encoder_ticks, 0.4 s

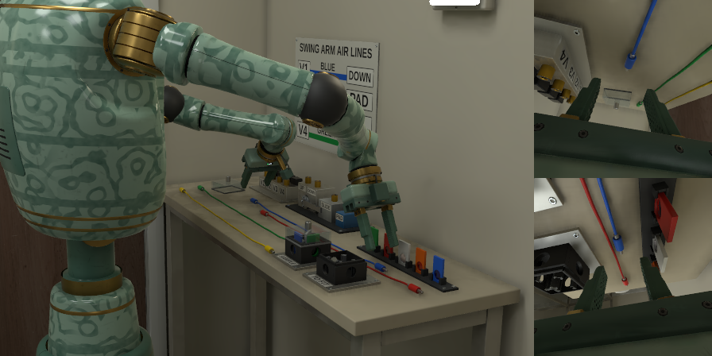R joints 73 40 -98 80 93 -107 -4, 484 -358 58, -4 -47 -88, 100 -6 -1, 46. L joints 57 12 -68 57 69 -132 -7, 541 240 60, 7 64 -77, -100 10 0, 59. Torso joints 425. Base. Camera -466 -1481 507, 51 84 -21, 86 -52 1
2881,2502,929,2957,3109,826,1999,46,2700,2179,1277,2701,2834,543,1963,59,425,0,0,2048

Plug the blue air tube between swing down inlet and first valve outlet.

2855,2480,930,2917,3086,855,1991,20,2693,2166,1260,2651,2800,615,1929,30,425,0,0,2048
